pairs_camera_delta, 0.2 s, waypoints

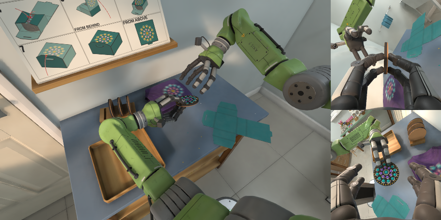R 99 -100 574, -60 79 17, -27 -39 88, 108, tips 18 -62 147, 18 61 147, -18 62 146, -18 -62 146. L 54 -23 585, 86 -35 38, 17 88 44, 4, tips 18 10 146, 18 -10 146, -18 -10 146, -18 10 146. Base. Camera 1399, -2 -63 -77

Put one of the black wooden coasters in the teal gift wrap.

R: position x=-12 y=+25 z=+9 rotation rx=+0.5 ry=+0.5 rz=+0.3 grip=-9 thumb thumb_x=+0 thumb_y=+6 thumb_z=+0 index index_x=+0 index_y=-7 index_z=+1 middle middle_x=+0 middle_y=-8 middle_z=+1 ring ring_x=+0 ring_y=+8 ring_z=+1 | L: position x=+0 y=+0 z=+0 grip=-4 thumb thumb_x=+0 thumb_y=-9 thumb_z=-5 index index_x=+0 index_y=+14 index_z=-7 middle middle_x=+0 middle_y=+15 middle_z=-7 ring ring_x=+0 ring_y=-15 ring_z=-7 | base forward=+0 left=+1 turn_left=+0.0
